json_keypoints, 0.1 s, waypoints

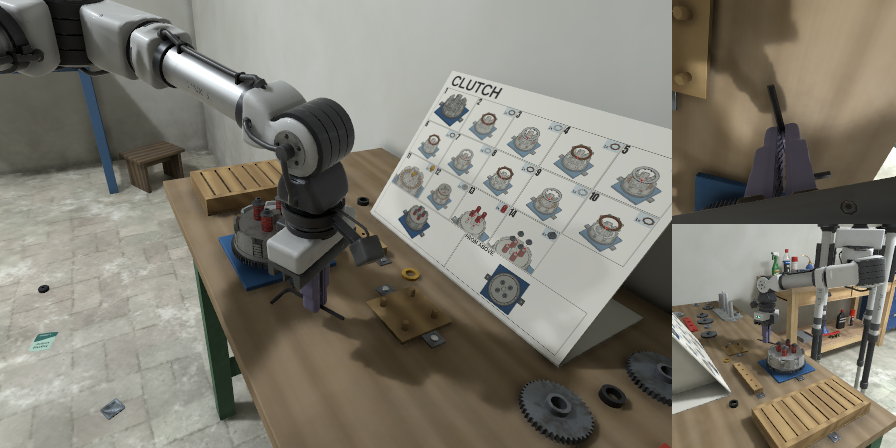R 555 -322 37, 10 0 -100, -96 28 -9, 5. Base. Camera 171 -459 392, 83 25 -51, 31 -95 5
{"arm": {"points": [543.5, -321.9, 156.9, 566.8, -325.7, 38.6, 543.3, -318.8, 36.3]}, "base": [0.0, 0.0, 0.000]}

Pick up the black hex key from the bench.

{"arm": {"points": [540.3, -319.7, 170.0, 572.8, -322.1, 54.1, 553.8, -317.0, 50.4]}, "base": [-0.9, 0.0, 0.000]}
